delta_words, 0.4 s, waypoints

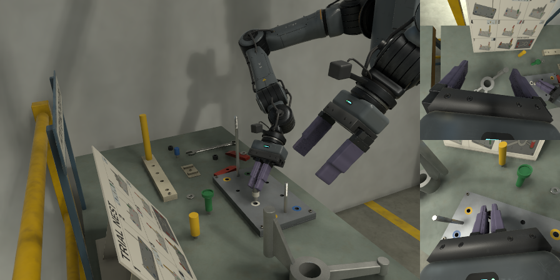R 94 509 837, -44 69 -58, -79 0 61, 11. L 159 280 531, -67 74 -9, -13 0 99, 94. Camera 587, -3 40 92, 100 6 0

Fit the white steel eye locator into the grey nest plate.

R left 3 down 6 near 6 tipaway 1 close 11 L right 0
